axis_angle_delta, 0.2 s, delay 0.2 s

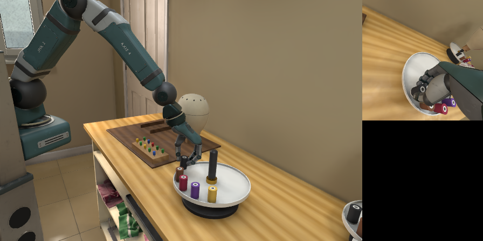R 256 -490 922, -7 19 -98, 34 -92 -20, 17, tips 15 29 124, 24 60 126, 6 63 125. Camera -417 -800 1308, 85 42 -32, 45 -89 3

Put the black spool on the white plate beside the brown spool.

position: 0.0 0.0 -1.1; rotation: -0.95 -0.31 -0.03 0.1; gripper: 0.3; thumb: 0.2 1.6 -0.4; index: -0.2 -0.8 -0.3; middle: 0.0 -0.7 -0.3
